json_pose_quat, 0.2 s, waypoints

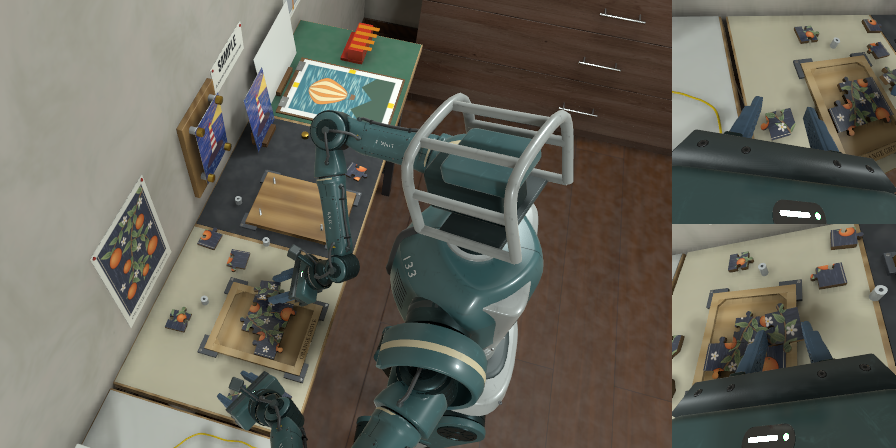R 424 -31 58, 74 13 -66, 17 -99 0, 48. L 428 230 71, 69 -33 -64, -43 -90 0, 58. Base. Camera 106 626 1391, 14 -55 -83, -96 -28 2
{"right": {"position": [0.424, -0.031, 0.058], "rotation": [0.036, -0.908, -0.075, -0.412], "gripper": 0.048}, "left": {"position": [0.428, 0.230, 0.071], "rotation": [0.093, 0.883, -0.200, 0.414], "gripper": 0.058}, "base": [0.000, 0.000, 0.000]}

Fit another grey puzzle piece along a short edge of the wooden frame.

{"right": {"position": [0.451, -0.010, 0.058], "rotation": [0.138, -0.862, -0.288, -0.394], "gripper": 0.040}, "left": {"rotation": [0.091, 0.884, -0.196, 0.414]}, "base": [-0.001, 0.000, 0.000]}
